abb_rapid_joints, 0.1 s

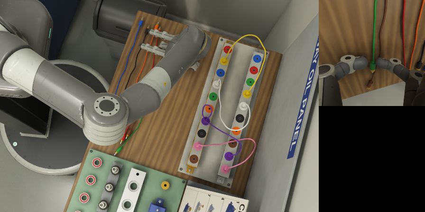R joints 34 81 63 99 130 -70 97, 555 146 7, -17 17 -97, -89 39 22, 15, tips 0 -20 158, 30 125 157, 0 18 160, -30 125 157. Torso joints 871. Base. Camera 543 -364 1408, -2 23 -97, 99 10 0
MoveAbsJ [34.5,80.5,63.3,99.3,130.3,-69.6,97.0], vmax, fine, tool0;
g_MoveTo 14.8;
Set_thumb [0.0,-20.3,158.0];
Set_index [30.3,124.8,156.9];
Set_middle [0.0,17.7,159.9];
Set_ring [-30.3,125.2,156.6];
Set_torso [870.9];
Set_base [0.0,0.0,0.0];

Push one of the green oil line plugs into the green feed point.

MoveAbsJ [34.3,80.9,62.8,99.4,129.5,-68.9,97.0], vmax, fine, tool0;
g_MoveTo 14.5;
Set_thumb [0.0,-20.4,157.6];
Set_index [30.3,124.2,156.7];
Set_middle [0.0,18.3,160.1];
